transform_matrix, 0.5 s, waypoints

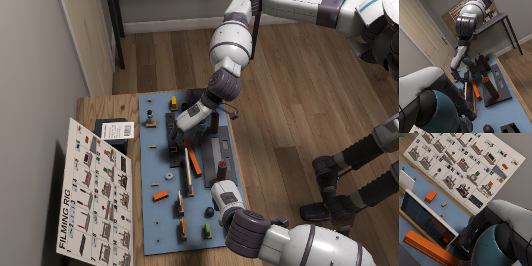R 746 -36 76, 5 1 -100, 98 20 5, 27, tips 22 35 153, 34 82 155, 9 82 154. L 686 288 189, 5 -20 -98, -21 96 -21, 0, tips 21 -51 153, 34 -64 155, 9 -64 154. Base. Camera 828 760 1167, -9 -60 -79, -99 13 1
right matrix: -0.201 0.978 0.052 0.746 0.980 0.201 0.009 -0.036 -0.002 0.053 -0.999 0.076; gripper: 0.027; thumb: 0.022 0.035 0.153; index: 0.034 0.082 0.155; middle: 0.009 0.082 0.154
left matrix: -0.976 -0.210 0.052 0.686 -0.216 0.956 -0.199 0.288 -0.008 -0.205 -0.979 0.189; gripper: 0.000; thumb: 0.021 -0.051 0.153; index: 0.034 -0.064 0.155; middle: 0.009 -0.064 0.154
base: 0.000 0.000 0.000

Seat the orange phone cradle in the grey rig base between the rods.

right matrix: -0.201 0.978 0.051 0.746 0.980 0.200 0.009 -0.037 -0.002 0.052 -0.999 0.032; gripper: 0.025; thumb: 0.022 0.036 0.153; index: 0.034 0.081 0.155; middle: 0.009 0.081 0.154
left matrix: -0.976 -0.210 0.052 0.687 -0.216 0.956 -0.199 0.288 -0.008 -0.205 -0.979 0.189; thumb: 0.021 -0.054 0.153; index: 0.033 -0.063 0.154; middle: 0.009 -0.063 0.154
